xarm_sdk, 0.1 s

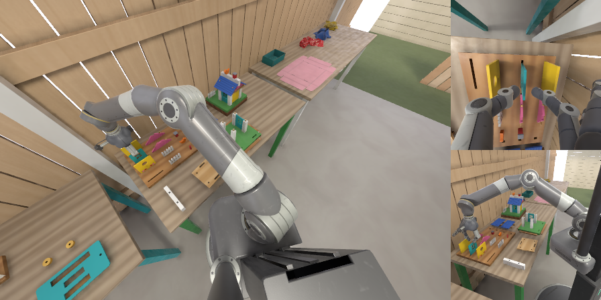R 535 545 136, 10 7 -99, 82 55 12, 22, tips 0 -24 176, 30 124 157, 0 22 177, -30 125 157. Base. Camera 8 143 813, 53 -11 -84, -20 -98 0
arm.set_servo_cartesian([534.6, 545.3, 135.6, 173.1, -0.2, 123.9])
arm.set_gripper_position(125)
arm.move_thumb(0.0, -24.1, 175.7)
arm.move_index(30.3, 124.3, 157.3)
arm.move_middle(0.0, 21.5, 177.5)
arm.move_ring(-30.3, 124.7, 157.1)
base.move(0.0, 0.0, 0.0)

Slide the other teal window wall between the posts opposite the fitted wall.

arm.set_servo_cartesian([533.6, 545.2, 122.9, 173.1, -0.2, 123.9])
arm.set_gripper_position(78)
arm.move_thumb(0.0, -19.1, 175.7)
arm.move_index(30.3, 123.4, 157.5)
arm.move_middle(0.0, 17.5, 177.5)
arm.move_ring(-30.3, 124.6, 157.2)
